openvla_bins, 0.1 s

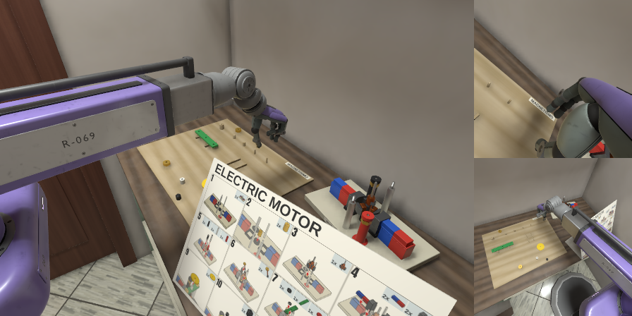R 89 -53 818, 3 83 56, 81 -35 47, 42, tips 15 17 122, 24 74 123, 6 74 123, -9 32 78, -18 32 70. Base. Camera 584, -3 -82 -57

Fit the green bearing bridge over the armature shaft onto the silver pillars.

114 118 143 127 129 128 110 128 128 128 128 129 128 128 128 128 128 128 128 128 128 128 128 128 128
